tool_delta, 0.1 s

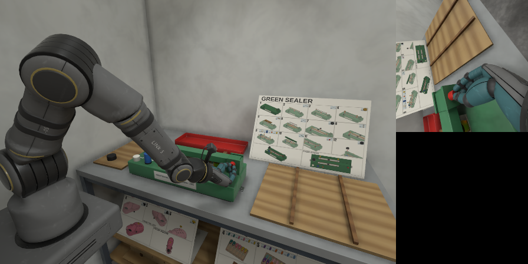R 96 337 577, 47 2 88, 54 78 -31, 0, tips 13 34 104, 20 47 105, 5 43 103. Base. Camera 437, -1 34 94, 100 3 0

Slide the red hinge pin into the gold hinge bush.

R501501481500500500500t501507497i499496498m500501500 B500500500
